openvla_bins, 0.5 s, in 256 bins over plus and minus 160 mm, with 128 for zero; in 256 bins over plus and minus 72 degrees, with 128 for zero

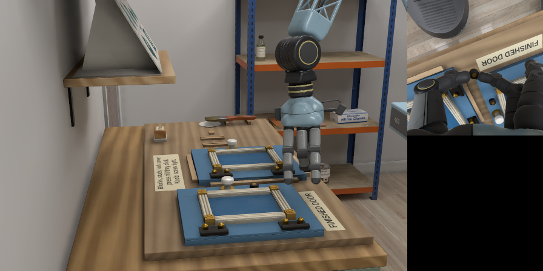R 252 77 1186, 11 98 17, -29 20 -94, 14, tips 0 -22 157, 30 111 168, 0 16 160, -30 111 167. Base. Camera 507, -1 -95 -30

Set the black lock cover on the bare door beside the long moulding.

88 95 220 129 145 134 0 128 129 129 128 128 128 128 127 127 128 128 128 128 128 128
